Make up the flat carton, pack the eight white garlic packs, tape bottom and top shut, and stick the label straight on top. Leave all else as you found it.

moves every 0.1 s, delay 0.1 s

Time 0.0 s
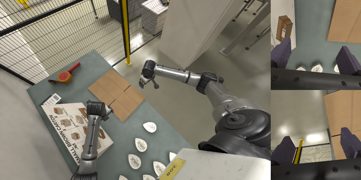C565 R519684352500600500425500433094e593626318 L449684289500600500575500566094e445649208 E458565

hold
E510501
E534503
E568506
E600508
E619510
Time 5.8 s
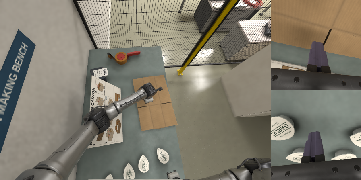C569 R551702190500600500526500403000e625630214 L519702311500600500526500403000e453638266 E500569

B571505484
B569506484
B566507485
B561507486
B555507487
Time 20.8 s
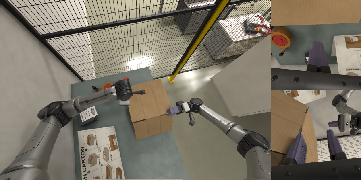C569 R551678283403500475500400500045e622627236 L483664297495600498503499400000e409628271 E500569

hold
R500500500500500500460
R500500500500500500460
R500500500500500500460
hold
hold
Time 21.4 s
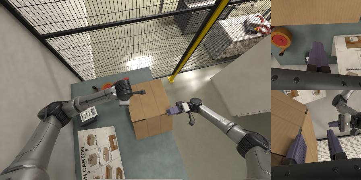C569 R551678283403500475500400500043e622627236 L483664297495600498503499400000e409628271 E500569

R500500500500500500462
hold
hold
hold
hold
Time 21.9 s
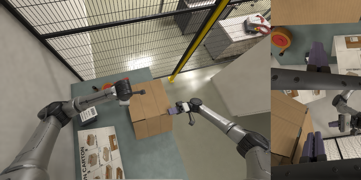C569 R551678283403500475500400500000e622627236 L483664297495600498503499400000e409628271 E500569

R500495500501500498500
R498487499501500495500e510493492
R497474499503500489500e520482489
R494461497504500482500
R493454497506500476500
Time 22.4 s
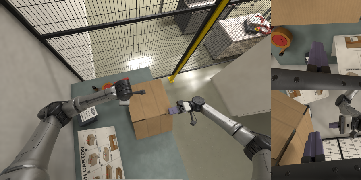C569 R550668282404516476485401496000e630619233 L483664297495600498503499400000e409628271 E500569

R492458496507500474500
R491464496507500473500
R491469495507500472500
R491473495507500472500
R491478495507500472500
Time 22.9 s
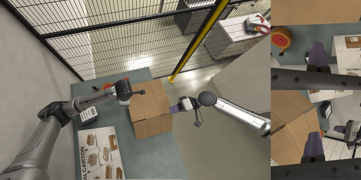C569 R545650280424562480440421485000e639599237 L483664297495600499503499400000e409628271 E500569

R489483494507500472500
R488487494507500472500 L500500500
R487492493507500472500
R486497493507500471500
R484501492507500471500
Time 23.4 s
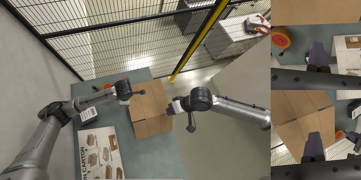C569 R540644276459591489412458478000e635598248 L483664297495600499503499400000e409628271 E500569

R482504492507501472500e455514551
R479509491506501476500e451513548
R475516491504500483500e452517537
R473521492502500490500
R475523492
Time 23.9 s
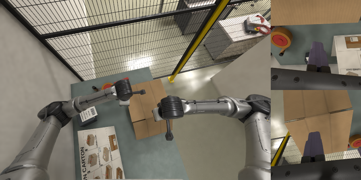C569 R529649272498600499403498476000e613606271 L483664297494600499503499400000e409628271 E500569

R477522494
R480520494
R482518495
R484517496
R486514496
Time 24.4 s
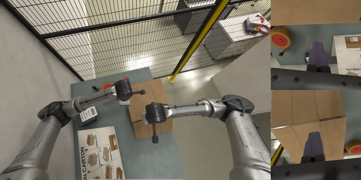C569 R518660269500600500403500476000e600615274 L483664297495600498503499400000e409628271 E500569

R489510497
R493506498
hold
R500501500
hold
R500500500
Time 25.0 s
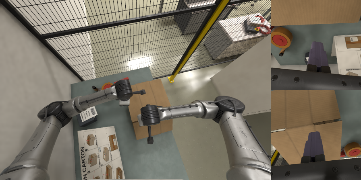C569 R514664268500600500403500476000e595619274 L483664297495600498503499400000e409628271 E500569

B504501501
B513503505
B521505508
B520505508
hold
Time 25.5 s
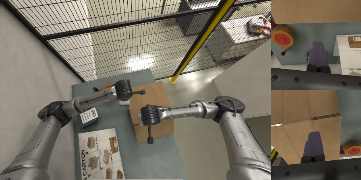C569 R514664268500600500403500476000e596619272 L483664297495600499503499400000e409628270 E500569

hold
hold
hold
hold
hold
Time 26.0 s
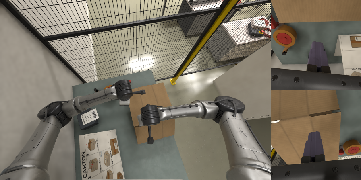C569 R514664268500600500403500476000e595619274 L483664297495600499503499400000e409628271 E500569

R509500504499500504540
R520501510498500509540
R538502517496500516540
R549502521494500522540
R556501524493500526533
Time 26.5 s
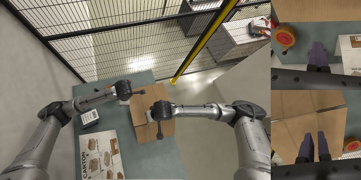C569 R524664273484599495404483476016e609615268 L483664297495600499503499400000e409628271 E500569

R557501526494500527500
R557500526494501527500
R557501527494501527500
R554504528494500528500e516497468
R549509528493500530500e503516476
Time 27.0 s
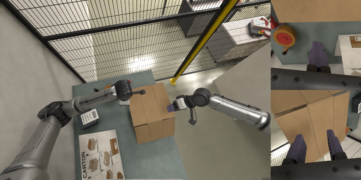C569 R557665288437576484426435482045e638600241 L483664297495600499503499400000e409628271 E500569

R537518524492500532500e489532489
R525525523492500533500e476542504
R512530519493500531500e466546514
R502531515494500527500
R496530512495500524500
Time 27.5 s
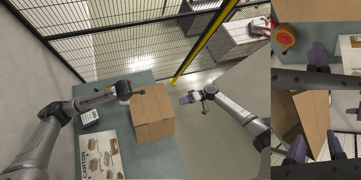C569 R570676299409534478467406492045e630615240 L483664297495600499503499400000e409628271 E500569

R494529511495499522500
R494525509496499518500
R494519507496499514500
R495511503497499508500
hold
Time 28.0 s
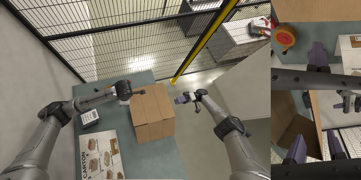C569 R569689304402501478499400500045e602633255 L483664297494600499503499400000e409628271 E500569

R497500499500498501500
hold
hold
hold
hold
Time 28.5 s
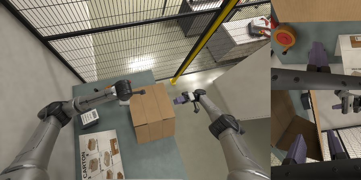C569 R568689304403500477500400500045e600633256 L483664297495600498503499400000e409628271 E500569

R492500498
R484500497
R478500495500501500500
R475500494
R472500493
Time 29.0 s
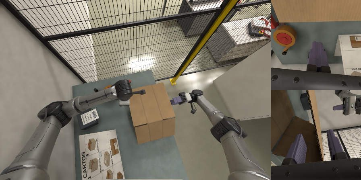C569 R561688302403500477500400499045e602634253 L483664297495600498503499400000e409628271 E500569

R472500493
R475500494
R480500496
R489500498
R496500499
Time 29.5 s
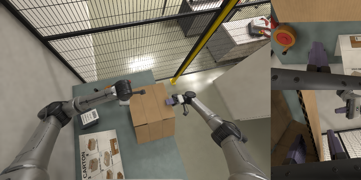C569 R549689300403500477500400500045e603637248 L483664297495600498503499400000e409628271 E500569

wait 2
R500500500500500500460
R500500500500500500460
R500500500500500500460
hold
R500500500500500500460
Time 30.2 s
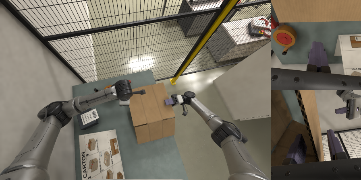C569 R548689299403500477500400500038e603637247 L483664297495600498503499400000e409628271 E500569

R500500500500500500466
hold
hold
hold
hold
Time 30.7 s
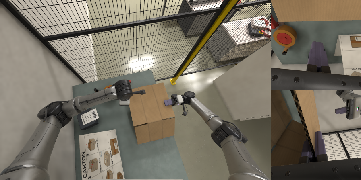C569 R548689299403500477500400500003e603637247 L483664297495600499503499400000e409628271 E500569

R500498500500500499500
R500491499500500498500
R499481498501500496500
R498464497502500492500
R498450495503500488500
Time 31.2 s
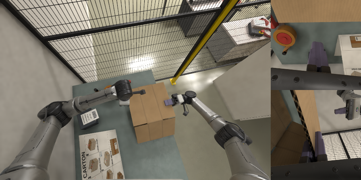C569 R548685299403503477497400500003e608635245 L483664297495600498503499400000e409628271 E500569

R497444493504500484500
R496446490505500480500
R494453489506499477500
R495462488506499475500
R494468488506500474500
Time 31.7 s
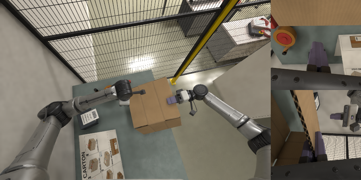C569 R546658294411540479461408491003e632612240 L483664297495600498503499400000e409628271 E500569

R494472487506500474500
R494477485506499473500
R493481484506499473500e503478517
R492487482507500473500
R491492481507500473500
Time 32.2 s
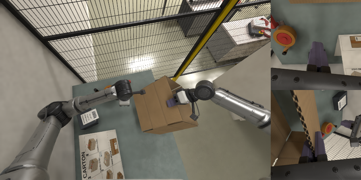C569 R542645286441580486422440482003e635599247 L483664297495600498503499400000e409628271 E500569

R490496479506500473500
R489499478506500473500
R487503477506500473500
R484507477506500474500
R479513482504500481500
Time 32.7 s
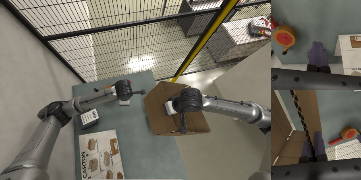C569 R537645275486599497404486478003e621604264 L483664297495600498503499400000e409628271 E500569

R476520487502500489500
R476523490
R477522492
R479520495
R481519496
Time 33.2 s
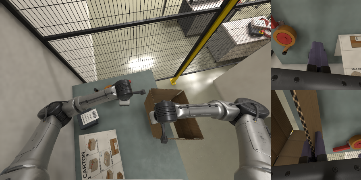C569 R525655269500600500403500478003e606616270 L483664297495600498503499400000e409628271 E500569

R483516496
R486514496
R489511497
R491508498
R495505499
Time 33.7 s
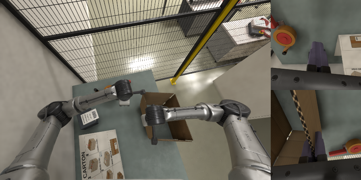C569 R517663268500600500403500478003e598621270 L483664297495600498503499400000e409628271 E500569

hold
hold
R500500499500500500522 L499492503e498490507
R500499499 L499483507e495479516
R500489500 L499467513500497499500e493465526
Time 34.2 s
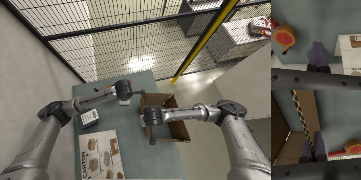C569 R517664267500600501403500477003e598622270 L483663297495600498503498400000e408627272 E500569

R502477502499499499500 L500456516499492498500e493456530
R509462506498495498500 L504448516498484497500e496454529
R521455511497489497500 L510449512496476495500e499459524
R540467519495479495500 L516455507496471494500e503470518
R554485526494471493500 L517461505496468493500e506483511
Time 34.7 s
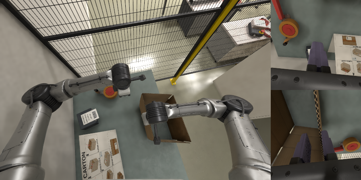C569 R522648270503600498406502467025e604610275 L485639305501600495529495404000e407603287 E500569

R561496529493467492500 L518465503495467493500e508493506
R559498528493468492500 L517468502495469493500
R547499522494475493500 L513474502496474495500
R531499515496483495500 L509482502498482496500e503492505
R515500508498491498500 L504490501499490498500e500492504
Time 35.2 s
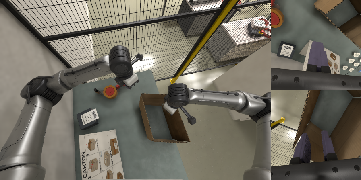C569 R550646283518598492434506425025e621596269 L493623306516598492571483432000e410600290 E500569

Le500495502
hold
hold
hold
hold
B500500496
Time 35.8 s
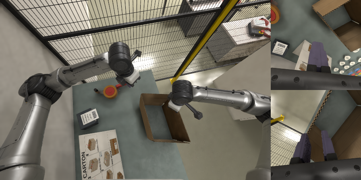C569 R552646285519598492438506421025e622595268 L494621306517598492575482436000e410599290 E500569

B501500485
L501500500 B503501468
B504501451
B505502439
B506502431
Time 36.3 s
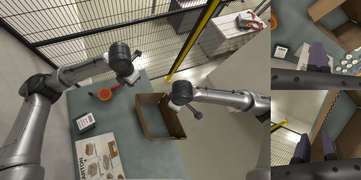C569 R552646285519598492438506421025e620595271 L494621306517598492575482436000e408599288 E500569

B507502428
B506502430
B505503437
B504503448
B503502462
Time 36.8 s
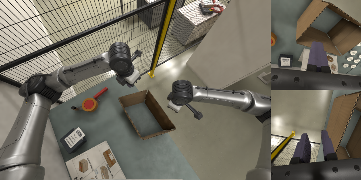C569 R552646285519598492438506421025e622595268 L494621306517598492575482436000e410599290 E500569

B502501479
hold
hold
hold
hold
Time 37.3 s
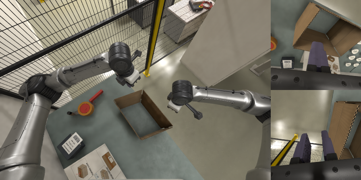C569 R552646285519598492438506421025e622595268 L494621306517598492575482436000e410599290 E500569

hold
L492505498498502500540
L482512495496504501540
L467523490494506502540
L456531487492508502540
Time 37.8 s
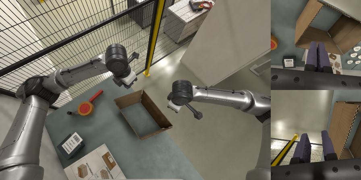C569 R552646285519598492438506421025e622595268 L487626304515598487572480433012e404601287 E500569

L448535485491510502540
L447536486490510503534
L448538489492508503500
L449540493494507503500
L450542497497505503500
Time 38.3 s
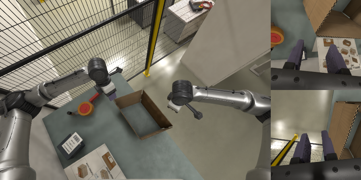C569 R552646285519598492438506421025e622595268 L460645298508595471562472426055e385606272 E500569

L452543502499503503500
L455545508502501503500
L457547512504499503500
L459548517507497503500
L461549521510495502500
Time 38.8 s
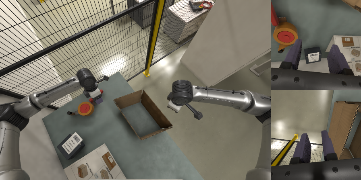C569 R552646285519598492438506421025e622595268 L439667302503596473562477425055e377608263 E500569

L463549524512494502500
L464549525512493503500e499508492
L466548525512493503500
L468545524512494502500
L475535518510495501500
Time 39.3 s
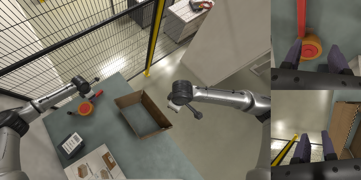C569 R552646285519598492438506421025e622595268 L420692314501600492570493429055e375612257 E500569

L483523513507496501500
L492511508
hold
hold
hold
hold
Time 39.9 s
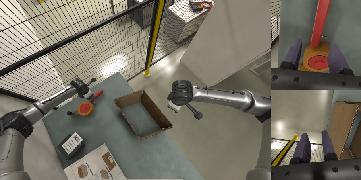C569 R552646285519598492438506421025e622595268 L413700318500600500573500432055e377616256 E500569

L501508501
L502517501
L503527500500501500500
L502532500
L501534500
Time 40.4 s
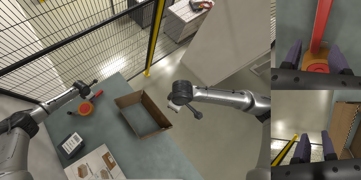C569 R552646285520598492438506421025e622595268 L414709318500600500573500431055e380619256 E500569

L501531500
L501524500
L500517500
L499509500
hold
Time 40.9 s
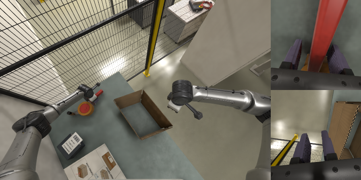C569 R552646285520598492438506421025e622595268 L414722318500600500573500431055e389627258 E500569

hold
L500499501500500500460
L500500500500500500460
L500500500500500500460
L500500500500500500460
L500500500500500500460
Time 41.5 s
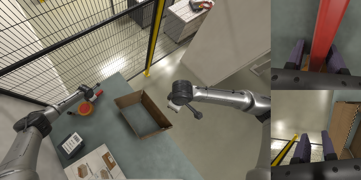C569 R552646285519598492438506421025e622595268 L414722318500600500573500431042e389627258 E500569

L500500500500500500467
hold
hold
L500498500
L500489500
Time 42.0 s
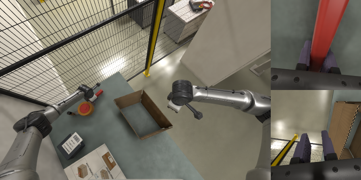C569 R552646285519598492438506421025e622595268 L414722318500600500573500431022e389627258 E500569

L500475500
L498456498497502500500e475476500
L497440494492505499500
L495432488487510499500
L494431483483513498500
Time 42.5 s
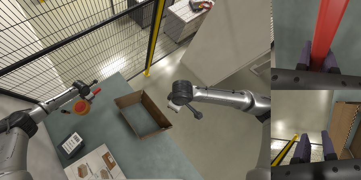C569 R552646285519598492438506421025e622595268 L414702317501600495569495428022e380618257 E500569

L495433479480515497500
L496433477478517496500
L501435471477521496500
L507440465476525496500e493478507
L517452458477530495500e499485509
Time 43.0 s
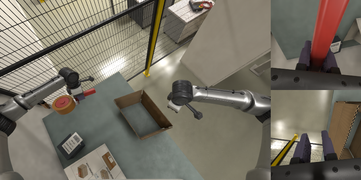C569 R552646285519598492438506421025e622595268 L413669304500592461543465417022e370604257 E500569

L526465454478532495500e503485514
L534480450480534494500e510485522
L539491449481535494500e517485530
L541498449483535494500e526488536
L543501449484535494500e535493539
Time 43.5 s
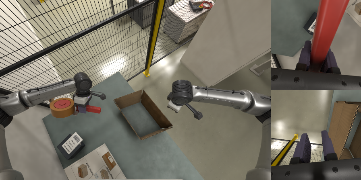C569 R552646285520598492438506421025e622595268 L430657276474574438484433427022e375594269 E500569

L543502450484535493500e544499540
L543503451485534493500e553505539
L542503452485534494500e558516533
L540503454486532494500e563519528
L533503463489526495500e558514522
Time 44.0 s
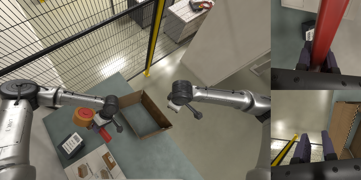C569 R552646285520598492438506421025e622595268 L450659253448564442444424466022e395597284 E500569

L522501476494517497500e542507514
L510500489497508499500e523503507
Le508502502
L500499500501500501500
hold
